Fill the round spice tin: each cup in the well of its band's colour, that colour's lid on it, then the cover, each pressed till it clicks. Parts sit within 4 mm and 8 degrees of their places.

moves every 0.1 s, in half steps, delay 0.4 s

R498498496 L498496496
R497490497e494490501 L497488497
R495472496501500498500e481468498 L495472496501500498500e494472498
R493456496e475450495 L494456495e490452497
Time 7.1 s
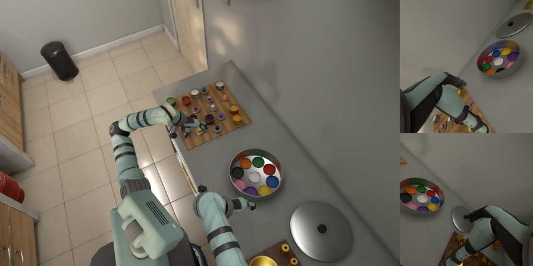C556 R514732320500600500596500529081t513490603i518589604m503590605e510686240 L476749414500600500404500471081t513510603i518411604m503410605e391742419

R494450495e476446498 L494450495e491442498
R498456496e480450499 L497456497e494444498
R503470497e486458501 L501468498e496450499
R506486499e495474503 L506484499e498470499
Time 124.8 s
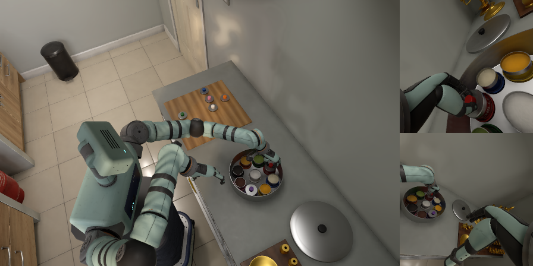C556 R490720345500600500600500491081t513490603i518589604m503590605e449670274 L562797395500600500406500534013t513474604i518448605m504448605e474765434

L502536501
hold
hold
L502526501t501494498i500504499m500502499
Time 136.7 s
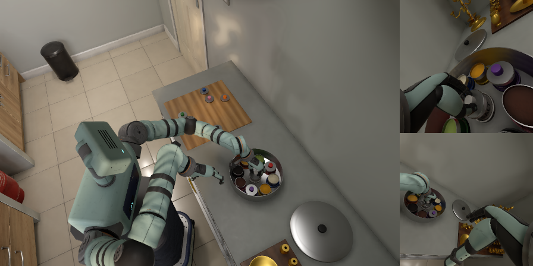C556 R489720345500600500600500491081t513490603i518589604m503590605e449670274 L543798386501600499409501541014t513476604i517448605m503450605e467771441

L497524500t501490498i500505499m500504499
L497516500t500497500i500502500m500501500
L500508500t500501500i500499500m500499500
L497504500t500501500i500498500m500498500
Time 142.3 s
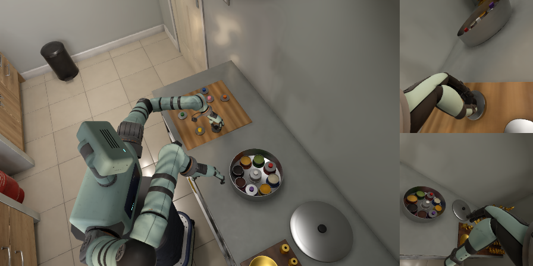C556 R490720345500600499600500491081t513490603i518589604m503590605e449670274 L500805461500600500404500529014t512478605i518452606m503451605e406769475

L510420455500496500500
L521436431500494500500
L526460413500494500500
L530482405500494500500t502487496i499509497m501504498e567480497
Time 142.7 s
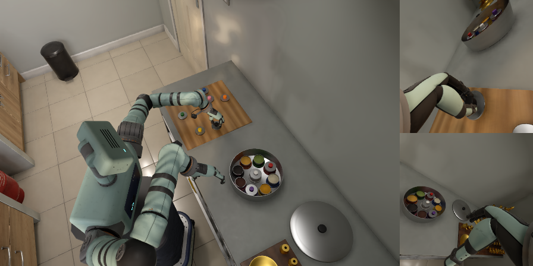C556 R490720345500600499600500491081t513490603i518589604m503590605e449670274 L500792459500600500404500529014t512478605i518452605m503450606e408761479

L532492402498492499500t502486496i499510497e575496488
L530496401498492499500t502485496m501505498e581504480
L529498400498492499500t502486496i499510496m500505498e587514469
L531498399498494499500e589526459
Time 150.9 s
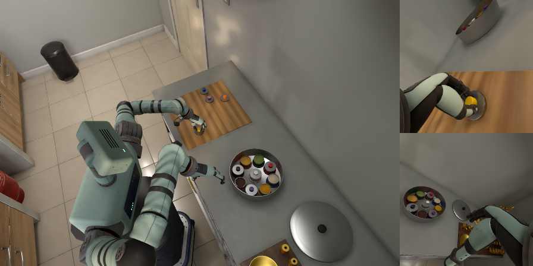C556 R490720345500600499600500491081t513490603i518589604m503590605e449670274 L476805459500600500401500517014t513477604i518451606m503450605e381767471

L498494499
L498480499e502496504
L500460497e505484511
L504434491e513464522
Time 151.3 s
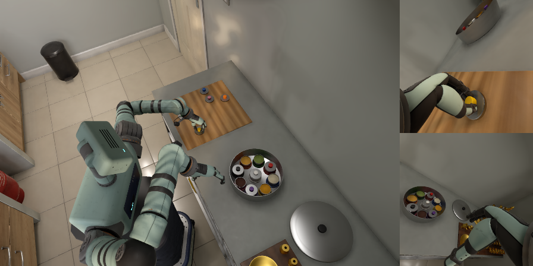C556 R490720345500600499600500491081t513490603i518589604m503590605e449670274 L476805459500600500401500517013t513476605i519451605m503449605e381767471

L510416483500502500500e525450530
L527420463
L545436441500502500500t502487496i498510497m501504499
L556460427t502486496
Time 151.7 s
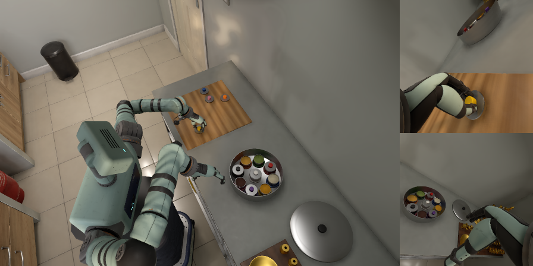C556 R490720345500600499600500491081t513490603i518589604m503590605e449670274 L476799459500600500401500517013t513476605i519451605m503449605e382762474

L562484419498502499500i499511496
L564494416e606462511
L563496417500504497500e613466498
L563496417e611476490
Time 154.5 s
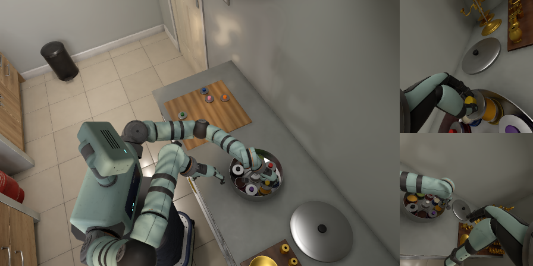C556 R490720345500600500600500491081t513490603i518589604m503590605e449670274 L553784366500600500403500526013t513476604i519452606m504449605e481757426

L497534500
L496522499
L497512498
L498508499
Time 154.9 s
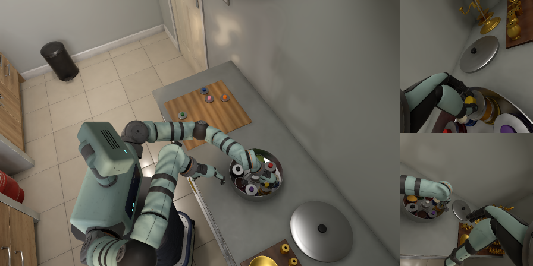C556 R490720345500600500600500491081t513490603i518589604m503590605e449670274 L552791366500600500403500526013t513476604i519452606m504449605e480761426

L498508499
L497510498
L496514499
L497522500
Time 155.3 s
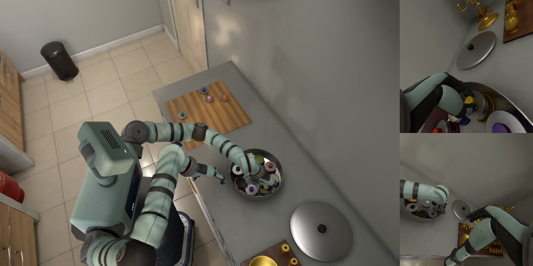C556 R490720345500600500600500491081t513490603i518589604m503590605e449670274 L552797366500600500403500526013t513476604i519452606m504449605e479763425

L498528499
L498532499t501486496i498509496
hold
hold
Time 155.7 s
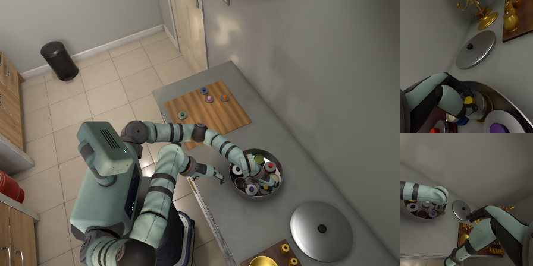C556 R490720345500600500600500491081t513490603i518589604m503590605e449670274 L552798366501600499403501526013t513476604i519452605m504450605e478764425

hold
L499532502
Lt502489498i499507498m500503499
L499522502t501496499i500502499m500501499
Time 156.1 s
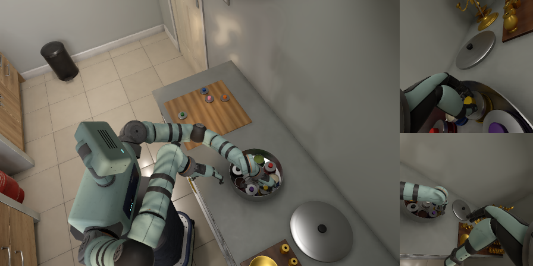C556 R489720345500600500600500491081t513490603i518589604m503590605e450670274 L552798365501600499403501526013t512476604i518452605m504449605e479764424

L499514502t500501500i500499500m500499500
L499508502t500502500i500498500m500499500
L499502502t500502500i500497500m500498500
L496498502t500503500i500496500m500497500
L496496502t500506500i500491500m500492500
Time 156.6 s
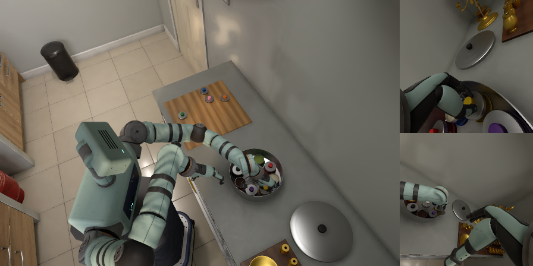C556 R490720345500600500600500491081t513490603i518589604m503590605e449670274 L552798365500600499403500526014t512477604i518452605m503449605e479764425

Lt501507501i500488501
L497492500t501506501i500490501m500495501
L497476500t501503501
L496456502t500502500i500496500m500496500
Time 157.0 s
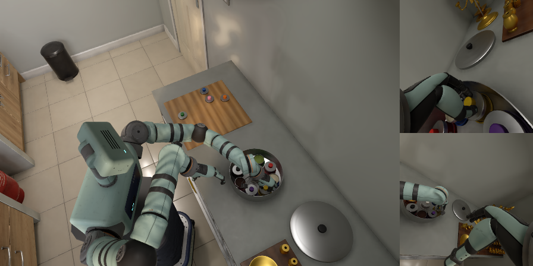C556 R490720345500600500600500491081t513490603i518589604m503590605e449670274 L552798366500600500403500526024t512481604i518446604m503443605e479764425

L491440519500498500500t501500500i500498500m500497500
L487434542500496500500t500499500
L480452572500494500500
L475476596500490500500
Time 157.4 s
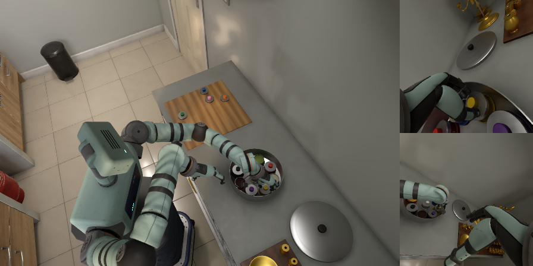C556 R490720345500600500600500491081t513490603i518589604m503590605e449670274 L552793366500600500403500526034t512486605i518438605m503440605e479762426

L472490606502490501500
L472496606502490501500
L473498604499488502500
L473498604499490502500
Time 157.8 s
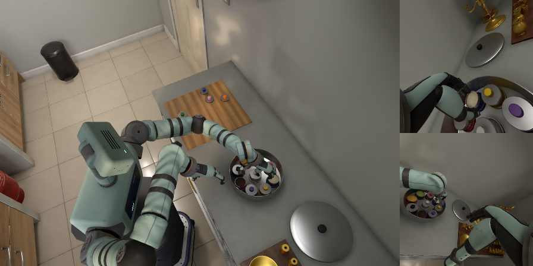C556 R490720345500600500600500491081t513490603i518589604m503590605e449670274 L548783384501600500402501520035t513485605i518437605m503437605e476758439

L473498604502490501500
L472498606502488501500
L471498605502490501500
L472498603502490501500
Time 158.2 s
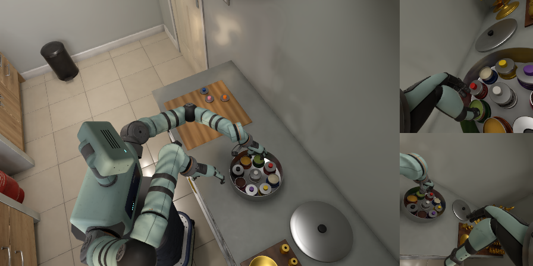C556 R490720345500600500600500491081t513490603i518589604m503590605e449670274 L542783408500600499401500512035t513485605i518437605m503437605e464757456

L473498604500490500500
L473498604500490500500
L472496603502488501500e444478533
L473496602502488501500
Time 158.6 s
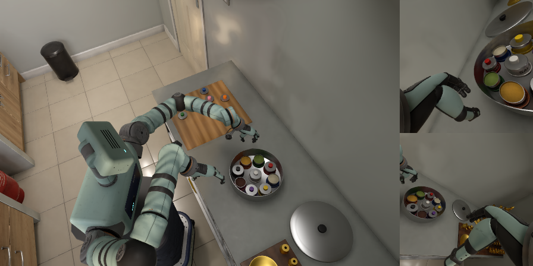C556 R490720345500600500600500491081t513490603i518589604m503590605e449670274 L536783429500600500400500505035t513485605i518437605m503437605e451752469

L473498602500490500500
L472498603500490500500
L472498606503490500500
L472498603503490500500
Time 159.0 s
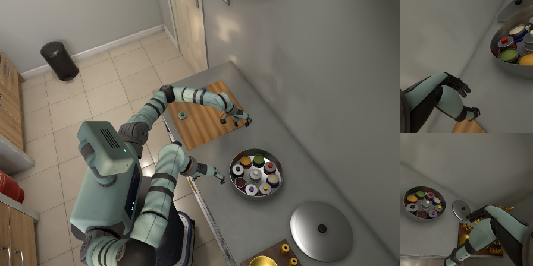C556 R490720345500600500600500491081t513490603i518589604m503590605e449670274 L530783452500600500400500497035t513485605i518437605m503437605e438746477

L473502602502488501500e475500507
L473508602502488501500
L473516602500490500500
L471522600500490500500
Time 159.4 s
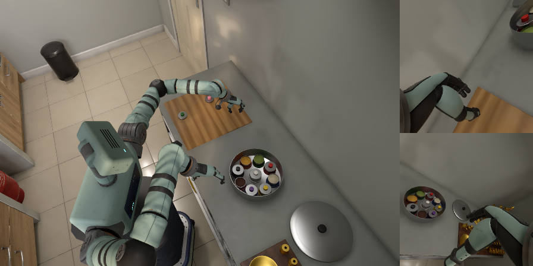C556 R490720345500600500600500491081t513490603i518589604m503590605e449670274 L524784476500600500401500490035t513485605i518437605m503437605e428740481

L472528596503490500500
L475530588503490500500
L481526570502492501500
L487518545502494501500
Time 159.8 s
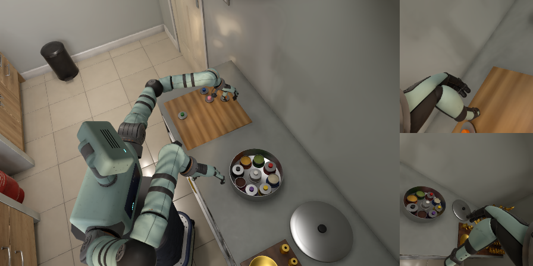C556 R490720345500600500600500491081t513490603i518589604m503590605e449670274 L519787499500600499402500482035t513485605i518437605m503437605e424743481

L493508520
hold
hold
hold
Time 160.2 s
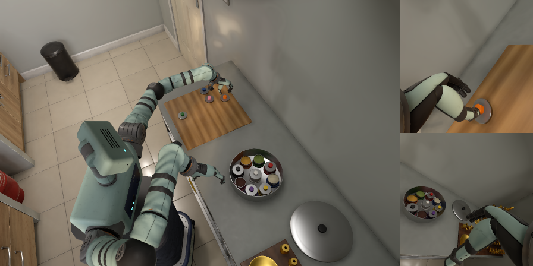C556 R490720345500600499600500491081t513490603i518589604m503590605e449670274 L514793515500600499403500476035t513485605i518437605m503437605e425748480

L497514498
L498532499t500496500i500503500m500503500
L498538499i500502500m500501500
L497538498t501492498i500505499m500502499
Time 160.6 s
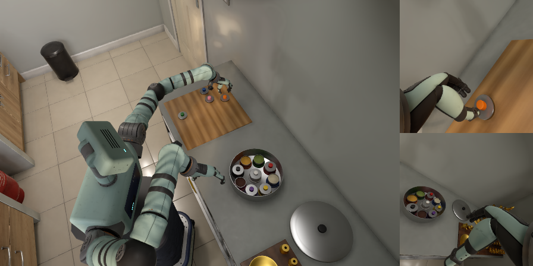C556 R490720345500600500600500491081t513490603i518589604m503590605e449670274 L514794516500600500403500476035t513485605i518437605m503437605e425748480

L497526498t500496500i500504500m500504500
L497514498t500496500i500504500m500505500
Li500504501
Lt500497500i500504500m500505500
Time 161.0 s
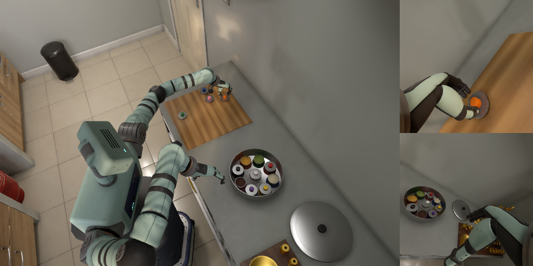C556 R490720345500600499600500491081t513490603i518589604m503590605e449670274 L514804516500600500403500476026t513479604i518441605m503440605e426753479

Lt500497500i500505500m500505500
Lt500496500i500506500m500505500
Lt500501500i500504500m500505500
Lt500497499i500502499m500500499
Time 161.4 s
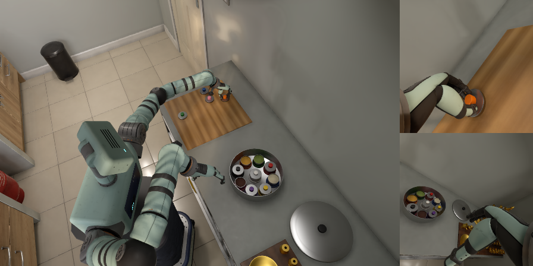C556 R490720345500600499600500491081t513490603i518589604m503590605e449670274 L514805516500600500403500476019t513477604i518445606m503444605e427754478

Lt500490497i499504498m500501499
Lt501484495i499507497m500502498
Lt501486496
Lt501492498i500506498
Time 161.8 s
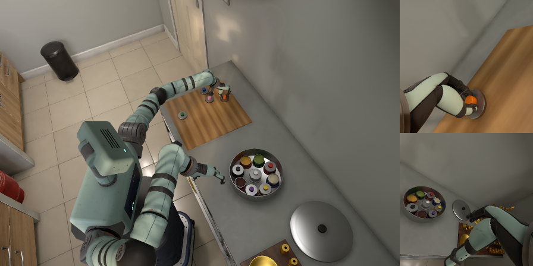C556 R490720345500600499600500491081t513490603i518589604m503590605e449670274 L514805516500600500403500476016t513477605i518448606m503449605e427754478

hold
hold
L498478499
L498454496
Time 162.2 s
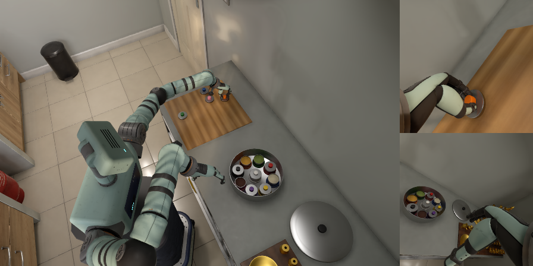C556 R490720345500600499600500491081t513490603i518589604m503590605e449670274 L514805516500600500403500476014t513474604i517448605m503447605e427754478

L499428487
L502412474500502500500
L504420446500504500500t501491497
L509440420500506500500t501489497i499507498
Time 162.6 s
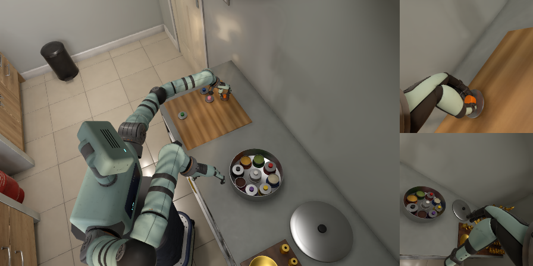C556 R490720345500600499600500491081t513490603i518589604m503590605e449670274 L514801516500600500403500475014t513475604i518448605m503447605e426752479

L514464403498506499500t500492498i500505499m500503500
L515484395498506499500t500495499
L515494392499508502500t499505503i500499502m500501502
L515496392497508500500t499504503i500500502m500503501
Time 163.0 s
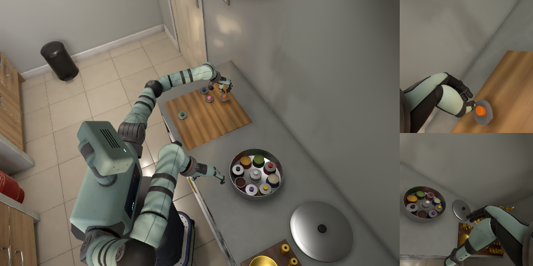C556 R490720345500600499600500491081t513490603i518589604m503590605e449670274 L516785505500600501402500478003t514467602i517453603m503450604e422741482

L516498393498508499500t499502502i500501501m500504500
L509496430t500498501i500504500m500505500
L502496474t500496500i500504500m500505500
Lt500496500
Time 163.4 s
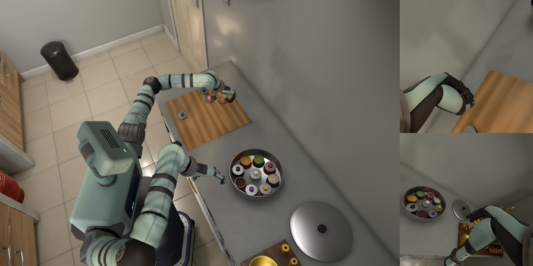C556 R490720345500600499600500491081t513490603i518589604m503590605e449670274 L520783482499600500401500483002t513468604i517454605m503452605e423737482

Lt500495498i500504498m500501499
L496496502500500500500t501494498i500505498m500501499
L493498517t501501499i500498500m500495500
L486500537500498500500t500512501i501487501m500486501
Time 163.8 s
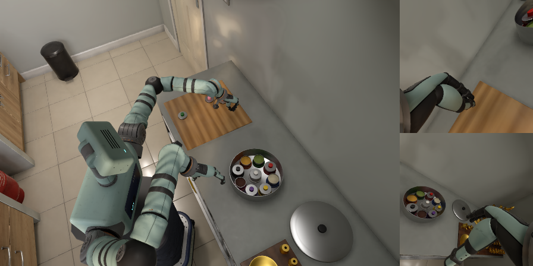C556 R490720345500600499600500491081t513490603i518589604m503590605e449670274 L522783473500600500401500485000t513466605i518456606m503458605e425737481

L480498562500494500500t500519501i500482501m500480501
L474500583500494500500i500483499
L470506595501494498500i499490499
L469514596501492498500
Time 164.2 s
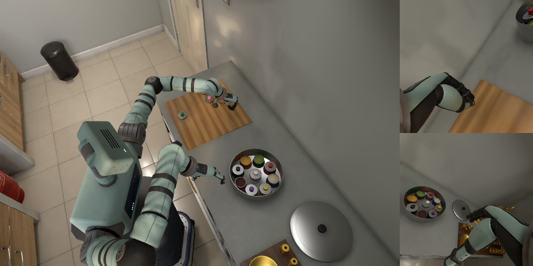C556 R490720345500600500600500491081t513490603i518589604m503590605e449670274 L521784477500600500401500485001t513467604i518454606m503453605e424737482

L471526590500492500500
L475536578502494501500
L483532557503496500500
L488524536
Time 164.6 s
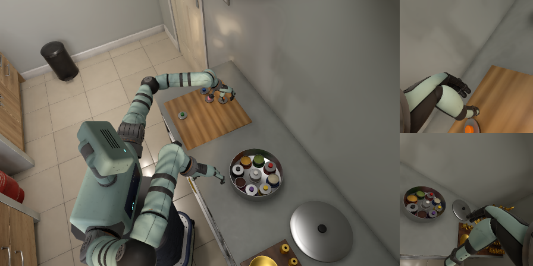C556 R490720345500600500600500491081t513490603i518589604m503590605e449670274 L515786498500600500402500479033t512483605i518438605m503437606e419739483

L493510517
L496500502500498500500
hold
hold
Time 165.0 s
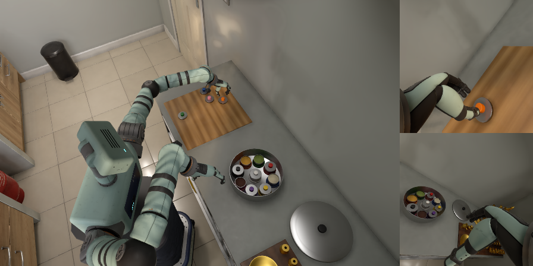C556 R490720345500600499600500491081t513490603i518589604m503590605e449670274 L511793512500600500403500477034t513484605i518437605m503437606e419745482

L500514497
L500532497t500497499i500502500m500503499
L500538497t500494499m500502499
L498538496t501490498i500504499m500503499
